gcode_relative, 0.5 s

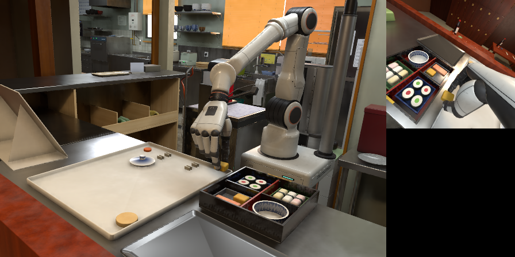R 481 -7 1016, -11 17 -98, 98 17 -8, 14, tips 21 42 177, 22 91 178, 9 63 94, -14 59 84, -31 57 76. Base. Camera 1295 524 1407, -75 -60 -28, -64 77 5

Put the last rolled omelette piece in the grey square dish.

G91 G1 X59.3 Y65.3 Z0.8 A-1.1 B5.1 C-7.8 S0.0
